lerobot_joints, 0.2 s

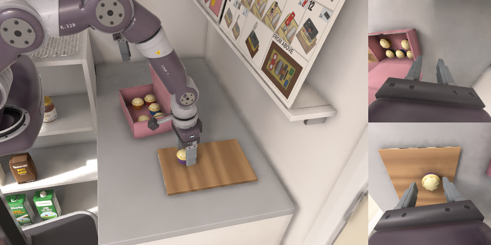R joints 8 43 25 82 0 25 -7, 506 -247 48, 7 -1 -100, 2 100 0, 64. L joints 12 22 25 99 26 32 -51, 455 218 156, 11 -21 -97, 30 94 -17, 39. Torso joints 808. Base. Camera 223 -825 683, 33 71 -63, 92 -40 4
{"right_j1.pos": 7.5, "right_j2.pos": 43.3, "right_j3.pos": 25.3, "right_j4.pos": 82.3, "right_j5.pos": 0.5, "right_j6.pos": 24.7, "right_j7.pos": -7.0, "right_grip.pos": 68, "left_j1.pos": 11.8, "left_j2.pos": 21.7, "left_j3.pos": 25.5, "left_j4.pos": 99.4, "left_j5.pos": 25.6, "left_j6.pos": 32.4, "left_j7.pos": -50.6, "left_grip.pos": 41, "t1.pos": 808.0, "forward.pos": 0.0, "left.pos": 0.0, "turn_left.pos": 0.0}

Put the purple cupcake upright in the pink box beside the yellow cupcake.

{"right_j1.pos": 7.6, "right_j2.pos": 44.5, "right_j3.pos": 25.8, "right_j4.pos": 81.7, "right_j5.pos": 0.8, "right_j6.pos": 23.5, "right_j7.pos": -7.3, "right_grip.pos": 68, "left_j1.pos": 11.8, "left_j2.pos": 21.7, "left_j3.pos": 25.5, "left_j4.pos": 99.4, "left_j5.pos": 25.6, "left_j6.pos": 32.4, "left_j7.pos": -50.6, "left_grip.pos": 41, "t1.pos": 808.1, "forward.pos": 0.1, "left.pos": 0.0, "turn_left.pos": 0.0}
